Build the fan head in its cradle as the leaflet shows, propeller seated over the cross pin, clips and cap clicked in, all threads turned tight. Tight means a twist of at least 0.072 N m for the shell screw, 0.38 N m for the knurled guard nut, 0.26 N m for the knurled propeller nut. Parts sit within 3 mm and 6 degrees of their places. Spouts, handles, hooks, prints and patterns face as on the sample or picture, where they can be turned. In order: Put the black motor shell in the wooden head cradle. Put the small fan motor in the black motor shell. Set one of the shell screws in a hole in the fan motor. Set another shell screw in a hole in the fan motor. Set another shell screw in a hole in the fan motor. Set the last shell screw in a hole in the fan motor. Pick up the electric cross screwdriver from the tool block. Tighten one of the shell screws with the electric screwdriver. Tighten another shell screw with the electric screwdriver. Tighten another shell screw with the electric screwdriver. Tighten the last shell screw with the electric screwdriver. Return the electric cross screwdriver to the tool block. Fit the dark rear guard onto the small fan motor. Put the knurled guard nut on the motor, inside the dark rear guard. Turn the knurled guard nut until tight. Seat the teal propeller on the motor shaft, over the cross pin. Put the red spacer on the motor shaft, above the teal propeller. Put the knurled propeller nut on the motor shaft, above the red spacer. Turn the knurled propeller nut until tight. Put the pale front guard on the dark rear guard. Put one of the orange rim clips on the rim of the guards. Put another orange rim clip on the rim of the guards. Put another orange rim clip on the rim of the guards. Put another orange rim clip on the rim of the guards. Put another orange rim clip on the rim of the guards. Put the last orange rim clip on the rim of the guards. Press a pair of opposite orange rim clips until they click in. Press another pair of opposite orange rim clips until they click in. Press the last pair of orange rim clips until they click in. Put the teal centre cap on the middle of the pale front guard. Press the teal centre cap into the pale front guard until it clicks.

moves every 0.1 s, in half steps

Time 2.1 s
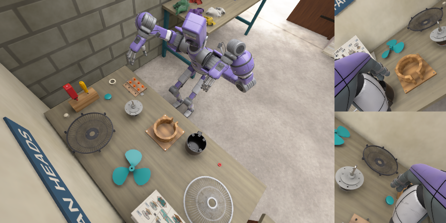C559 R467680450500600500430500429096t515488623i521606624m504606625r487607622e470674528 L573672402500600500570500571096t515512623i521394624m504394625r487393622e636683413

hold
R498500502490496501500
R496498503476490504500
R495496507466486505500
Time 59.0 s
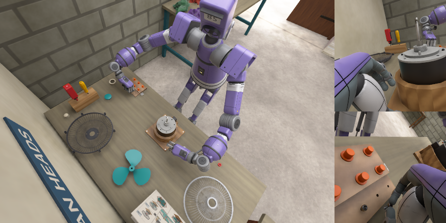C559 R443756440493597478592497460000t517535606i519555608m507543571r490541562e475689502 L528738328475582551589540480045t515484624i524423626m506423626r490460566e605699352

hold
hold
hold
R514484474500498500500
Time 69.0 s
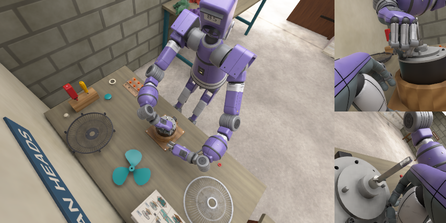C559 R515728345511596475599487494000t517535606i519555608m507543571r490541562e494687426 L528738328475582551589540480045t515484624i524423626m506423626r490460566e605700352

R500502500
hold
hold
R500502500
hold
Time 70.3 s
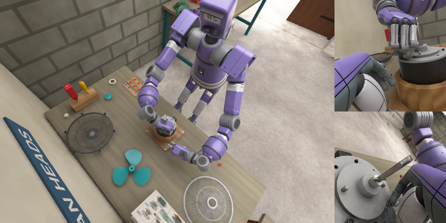C559 R516729344511596475599487494000t517535606i519555608m507543571r490541562e494687426 L528738328475582551589540480045t515484624i524423626m506423626r490460566e605700352

R500498502
R500496502
hold
R500496500
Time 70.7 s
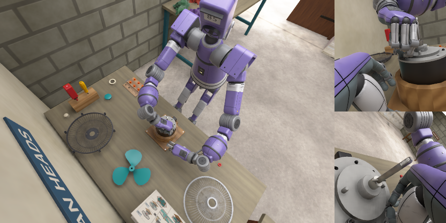C559 R516728345511596475599487494000t517535606i519555608m507543571r490541562e494687426 L528738328475582551589540480045t515484624i524423626m506423626r490460566e605700352

hold
hold
R500504500
R500506498
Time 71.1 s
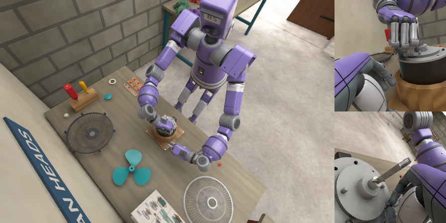C559 R516728345511596475599487494000t517535606i519555608m507543571r490541562e494687426 L528738328475582551589540480045t515484624i524423626m506423626r490460566e605699352

R500506500
R500502500
hold
hold
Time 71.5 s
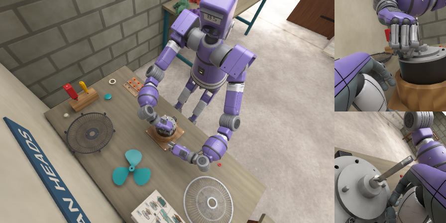C559 R516729345511596475599487494000t517535606i519555608m507543571r490541562e494687426 L528738328475582551589540480045t515484624i524423626m506423626r490460566e605699352

R500502500
hold
Ri500499500
R500502500t500499500i500501500
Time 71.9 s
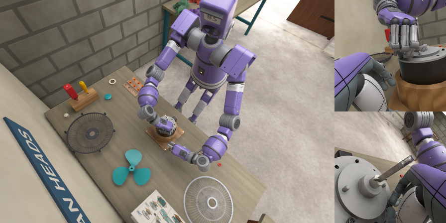C559 R516729345511596475599487494000t517535606i519555608m507543571r490541562e494687426 L528738328475582551589540480045t515484624i524423626m506423626r490460566e605699352

Rt500498500i500502500
Rt500497500
Rt500496501i499503500
Rt500494502i499506500m500500501r500500501
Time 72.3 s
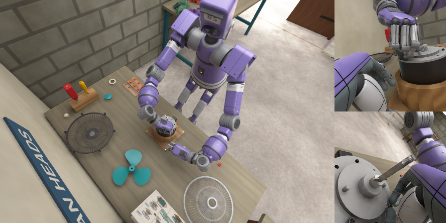C559 R516729345511596475599487494002t517533605i519557608m507543571r490541562e494687426 L528738328475582551589540480045t515484624i524423626m506423626r490460566e605700352

Rt500494502i499506500m500500502r500499502
Rt501494501r500499503
Rt501495501m500500502
R498498500
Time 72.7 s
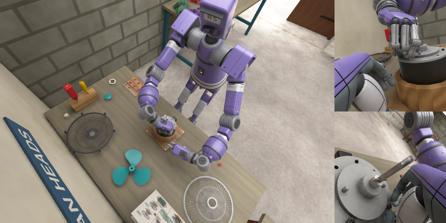C559 R516729345511596475599487494009t517529605i518563608m507543572r490540565e494687426 L528738328475582551589540480045t515484624i524423626m506423626r490460566e605699352

R498474500r500500501
R496444503m499500501
R485414508500502500500t500502500
R469406521500506502500t500504500
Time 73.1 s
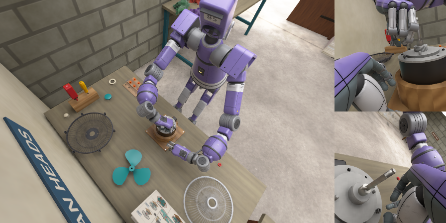C559 R515719345511596475599487494012t518526607i518563608m506543574r490540566e491685427 L528738328475582551589540480045t515484624i524423626m506423626r490460566e605700352

R441428539500508502500
R421462554500508502500
R408494562502508502500e448500560
R406516565502506502500e455504563
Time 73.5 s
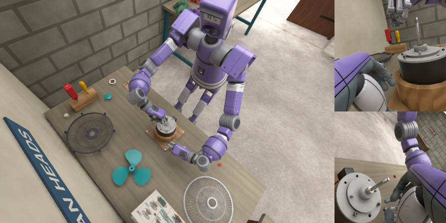C559 R500709355507596474599489488009t518530607i518564608m506543574r490540566e482683436 L528738328475582551589540480045t515484624i524423626m506423626r490460566e605700352

R406532565502506502500e463508564
R410538564500508502500
R415540567500508502500
R418544575502508502500
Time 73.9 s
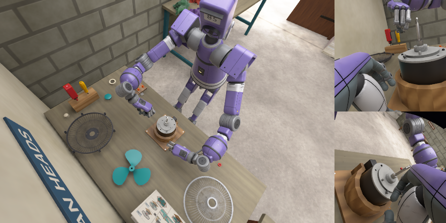C559 R482716368505597474598490483009t518530607i518564608m506543574r490540566e475686449 L528738328474582551589540480045t515484624i524423626m506423626r490460566e605700352

R425542580502506502500
R430540583503506504500
R434542589501508504500
R441540590500508502500
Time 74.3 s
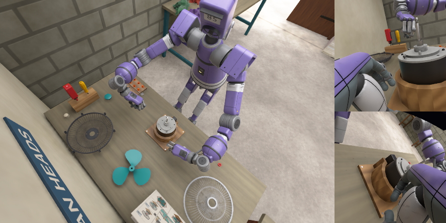C559 R468724383502597475597492479009t518530607i518564608m506543574r490540566e472688464 L528738328474582551589540480045t515484624i524423626m506423626r490460566e605700352

R444540597502508502500
R450538596502506502500
R456536598502506502500
R458538601502508502500e501494585
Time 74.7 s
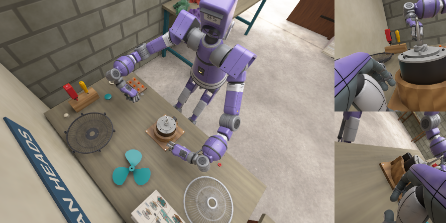C559 R456733405500597476596493473009t518530607i518564608m506543574r490540566e471690480 L528738328474582551589540480045t515484624i524423626m506423626r490460566e605700352

R461536605503508504500e503488585
R465536604501506504500
R467538602500506502500
R465544604502508502500
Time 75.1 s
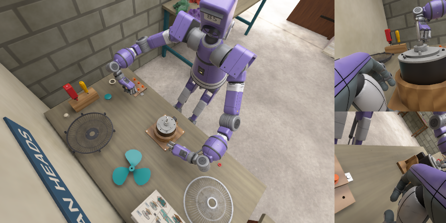C559 R449740427497597476595496468009t518530607i518564608m506543574r490540566e472688497 L528738328474582551589540480045t515484624i524423626m506423626r490460566e605699352

R465546602502508502500
R468546598502506502500
R476550580502504502500
R484546555
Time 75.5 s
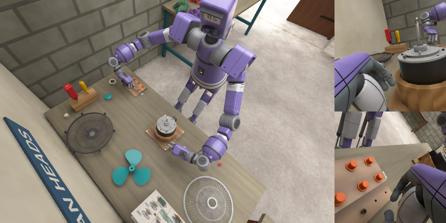C559 R442750446495597478593497464009t518530607i518564608m506543574r490540566e475686506 L528738328474582551589540480045t515484624i524423626m506423626r490460566e605699352

R492530527500502502500
hold
R500502502
hold
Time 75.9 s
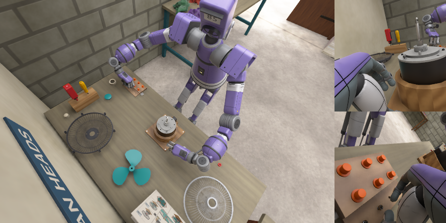C559 R441754450494597478593498463009t518530607i518564608m506543574r490540566e476687507 L528738328475582551589540480045t515484624i524423626m506423626r490460566e605699352

R500502500
R502512500
R504526501t500501500i501497500
R505530503t500504500i501495500
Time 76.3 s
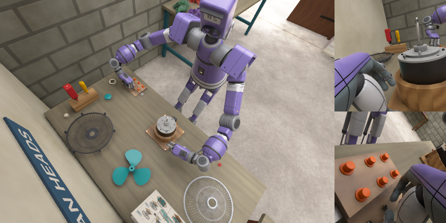C559 R441757450494597478593498463007t518530607i518562608m506543574r490540566e476688506 L528738328475582551589540480045t515484624i524423626m506423626r490460566e605699352

R503524504
R502514502t500504500i500495500
Ri500495500
Rt500502500i500495500
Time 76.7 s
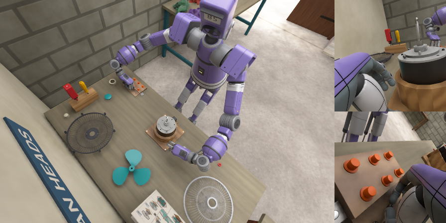C559 R442759450494597478593498463001t518534607i519557608m506543574r490540566e477689505 L528738328475582551589540480045t515484624i524423626m506423626r490460566e605699352

Rt500498500i501495500
R498504502t500499499i500499499m500501499r500500499
Rm500501498r500500498
Rt500503499i500499500
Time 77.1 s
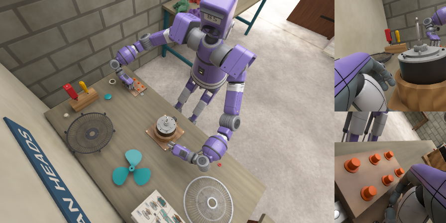C559 R442760451494597478593498463001t518533606i519555607m506544572r490540565e477689505 L528738328475582551589540480045t515484624i524423626m506423626r490460566e605699352

Rm500500498r500500498
hold
hold
hold
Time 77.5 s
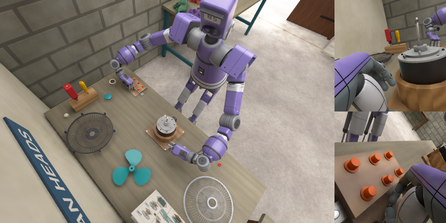C559 R442759450494597478593498463000t517534606i519555607m506544571r490540563e477689505 L528738328475582551589540480045t515484624i524423626m506423626r490460566e605699352

R498500500
R498486500
R500472500
R500476500
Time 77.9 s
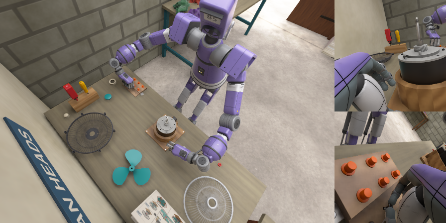C559 R442756451493597478593498463000t517534606i519555608m506544571r490540563e476688507 L528738328475582551589540480045t515484624i524423626m506423626r490460566e605699352

hold
R500498500
hold
R504496497
R518480483500506498500
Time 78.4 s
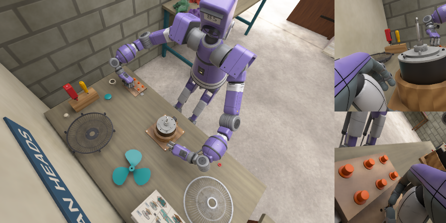C559 R442755450494597478593498462000t517534606i519555608m506544571r490540563e476687507 L528738328475582551589540480045t515484624i524423626m506423626r490460566e605699352

R537462464500512498500
R561452446500518498500e508478539
R575454434500522498500
R580456429497524496500
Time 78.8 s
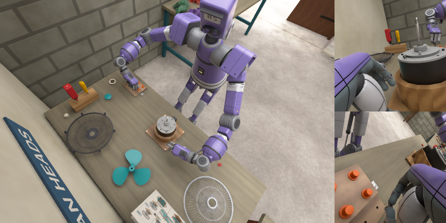C559 R455746439492597479587497450000t517534606i519555608m506544571r490540563e478684514 L528738328475582551589540480045t515484624i524423626m506423626r490460566e605699352

R580458427497524496500
R578460428498524498500
R580460427498524498500
R582460425495524497500
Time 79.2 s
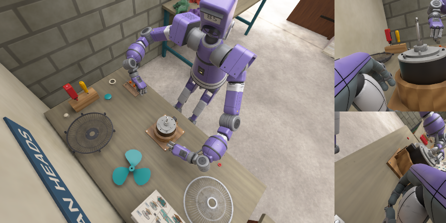C559 R471737424489597480577495436000t517534606i519555608m506544571r490540563e479684515 L528738328475582551589540480045t515484624i524423626m506423626r490460566e605699352

R580458423495524497500
R578460424497524496500
R575458422498524498500
R573458422498522498500
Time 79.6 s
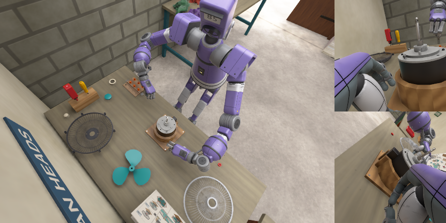C559 R486729408487597480565494425000t517534606i519555608m506544571r490540563e479690509 L528738328475582551589540480045t515484624i524423626m506423626r490460566e605699352

R573456420498524498500
R571458421497524496500
R571456419498524498500
R567456419498524498500
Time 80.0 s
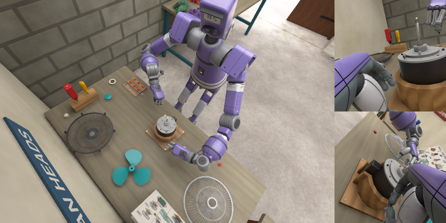C559 R499721394485597481554492416000t517534606i519555608m506544571r490540563e480700491 L528738328475582551589540480045t515484624i524423626m506423626r490460566e605699352

R567454417496524499500
R568458415496524499500
R566462413498524498500
R570472411498524500500
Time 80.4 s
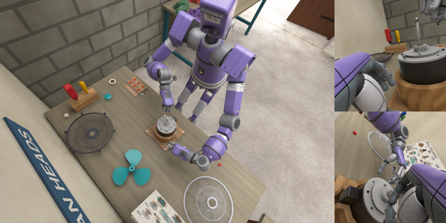C559 R514712375483597482537490408000t517534606i519555608m506544571r490540563e486705466 L528738328475582551589540480045t515484624i524423626m506423626r490460566e605699352

R568490411498524500500
R561526422496522501500
R549558436496522501500
R529572461498518500500
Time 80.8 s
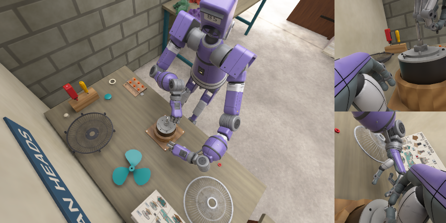C559 R526718360480597484521489403000t517534606i519555608m506544571r490540563e498709449 L528738328475582551589540480045t515484624i524423626m506423626r490460566e605699352

R514564484498514498500
R502542498498508498500
hold
R498504500
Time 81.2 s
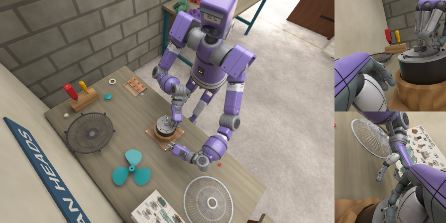C559 R527725359480597484516487402000t517534606i519555608m506544571r490540563e502712451 L528738328475582551589540480045t515484624i524423626m506423626r490460566e605699352

R500502500
hold
hold
R498506500
R498512498
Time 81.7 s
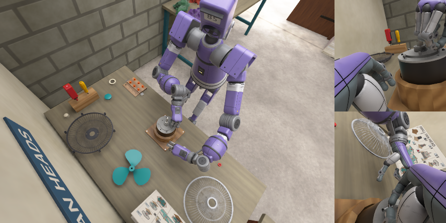C559 R526726358480597484517487402000t517534606i519555608m506544571r490540563e502712451 L528738328475582551589540480045t515484624i524423626m506423626r490460566e605699352

R498514498
R500512498498500500500
hold
hold
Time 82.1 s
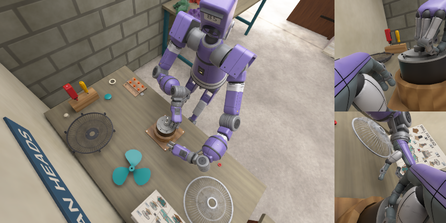C559 R526728358479596484517487402000t517534606i519555608m506544571r490540563e503713452 L528738328475582551589540480045t515484624i524423626m506423626r490460566e605699352

R500500500
hold
hold
R500502500
R500506502
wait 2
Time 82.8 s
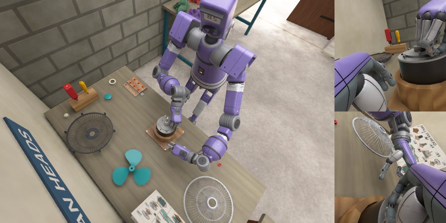C559 R526729358479596483517487402000t517534606i519555608m506544571r490540563e503713453 L528738328475582551589540480045t515484624i524423626m506423626r490460566e605699352

hold
hold
R500502500t500501500i500499499m500500499r500500499
Rm500500499r500500499
Rt500499500i500501500m500500501r500500501
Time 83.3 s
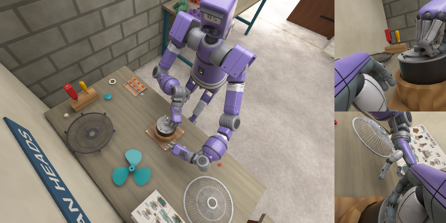C559 R526729358479596483517487402000t517534606i519556608m506544570r490540562e503713453 L528738328475582551589540480045t515484624i524423626m506423626r490460566e605699352

Rt500498500i500501500m500500501r500500501
Rt500497500i500502500
Rt500497501i500503500
Rt500494502i499507500
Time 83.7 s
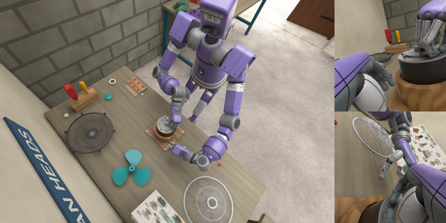C559 R526729358479596483517487402003t517532606i519558608m506544571r490540563e503713453 L528738328475582551589540480045t515484624i524423626m506423626r490460566e605699352

Rt500493502m500500502r500500501
Rt500494501r500500502
R498502500t500495500m500500502r500500502
R498498500
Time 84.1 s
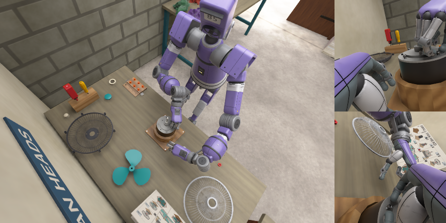C559 R526729358479596484517487402012t518527606i518564608m506544573r490540565e503713453 L528738328475582551589540480045t515484624i524423626m506423626r490460566e605699352

R498474500m500500501r500500501
R498446502500498500500
R491416509500492502500t500502500
R479408519502488502500t500505500
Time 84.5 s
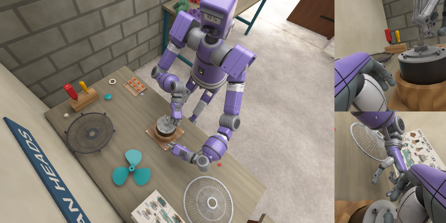C559 R526719359479596483519487403013t518525606i518564608m506544574r490540566e501710449 L528738328475582551589540480045t515484624i524423626m506423626r490460566e605699352

R459416538502486500500e439460501
R440438558502486500500e428464533
R426470574504486499500
R422496576504486499500
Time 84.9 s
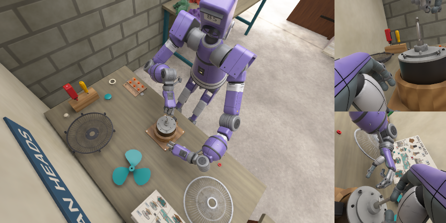C559 R515706370481597483528488405009t518530606i518564608m506544574r490540566e488704455 L528738328475582551589540480045t515484624i524423626m506423626r490460566e605699352

R422514576502486500500
R422524576502486502500
R425532578504484501500
R426534576504484499500
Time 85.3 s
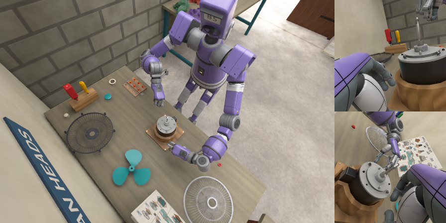C559 R498711387482597482540490409009t518530606i518564608m506544574r490540566e480701478 L528738328474582551589540480045t515484624i524423626m506423626r490460566e605699352

R424538576502486500500
R424540576502486502500
R426540574502486502500
R426540574502486502500
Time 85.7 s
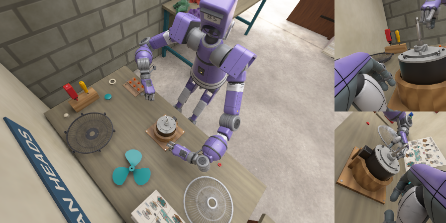C559 R482719403484597482549492413009t518530606i518564608m506544574r490540566e477693500 L528738328474582551589540480045t515484624i524423626m506423626r490460566e605699352

R424542576502486500500e506458578
R428540575502486502500
R428542575502486502500
R431544577504486501500
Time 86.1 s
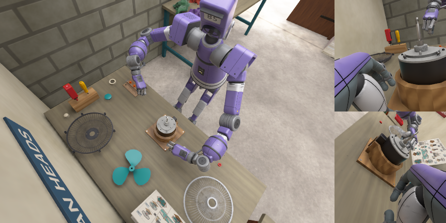C559 R468727418485597481557493418009t518530606i518564608m506544574r490540566e479684514 L528738328474582551589540480045t515484624i524423626m506423626r490460566e605699352

R429544577504484501500
R430544575502484502500
R430546575502484502500
R432548575502486502500
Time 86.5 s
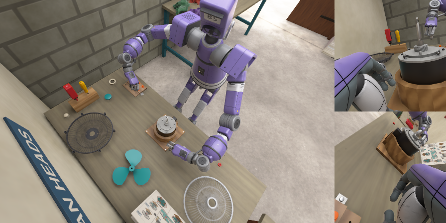C559 R453737434487597481566494425009t518530606i518564608m506544574r490540566e480681520 L528738328475582551589540480045t515484624i524423626m506423626r490460566e605699352

R432546575503486504500
R433550577503486504500
R432550575502484502500
R438550570502486502500
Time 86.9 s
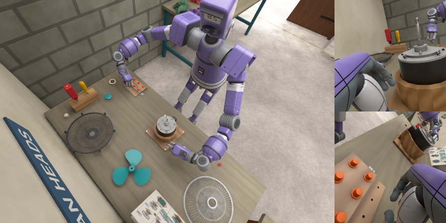C559 R440747449488597480573495432009t518530606i518564608m506544574r490540566e480683518 L528738328475582551589540480045t515484624i524423626m506423626r490460566e605699352

R448548558502488502500
R462544546505490503500
R481526525
R493510509502498502500
